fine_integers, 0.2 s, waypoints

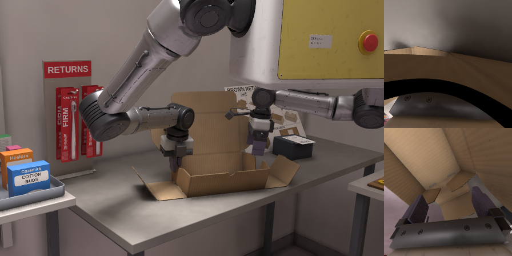R 448 -134 120, 9 5 -99, 95 -31 7, 94. L 477 136 60, 15 0 -99, 2 -100 0, 2. Base. Camera -763 542 496, 91 -34 -23, -34 -94 4
44768,-13380,12011,25270,18463,1626,9363,47750,13648,6032,-31311,-308,-2324,215,0,0,0

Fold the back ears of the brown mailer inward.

43069,-13441,11631,22619,21722,227,9363,47418,13624,5883,-31225,-196,-3238,0,6,0,0
